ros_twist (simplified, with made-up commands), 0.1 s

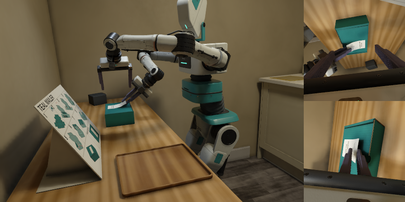R 521 -11 103, 73 -31 -61, -64 0 -77, 14. L 566 130 225, 0 -56 -83, 100 -1 0, 128. Base. Camera 591 1208 393, -18 -95 -24, -98 20 -6

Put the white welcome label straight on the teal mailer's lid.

right_twist: {linear: {x: 0.000, y: 0.000, z: 0.000}, angular: {x: 0.00, y: 0.00, z: 0.00}}
right_gripper: {position: 0.014}
left_twist: {linear: {x: 0.000, y: 0.000, z: 0.000}, angular: {x: 0.00, y: 0.00, z: 0.00}}
left_gripper: {position: 0.128}
cmd_vel: {linear: {x: 0.000, y: 0.000}, angular: {z: 0.00}}
